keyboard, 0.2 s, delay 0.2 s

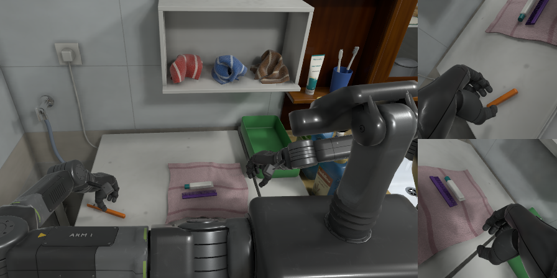R 179 697 764, -9 99 10, -60 -13 79, 30, tips 15 24 124, 21 69 125, 4 70 125, -13 70 121, -27 72 109. L -289 735 681, 0 100 0, -34 0 -94, 26, tips 15 -26 124, 21 -67 126, 4 -67 125, -13 -67 121, -27 -70 109. Base. Camera 786, 2 58 82, 100 -3 0

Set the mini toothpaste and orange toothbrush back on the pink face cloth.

R> a25 f1 w5 k1 e4 l1 L> f3 w1 x1
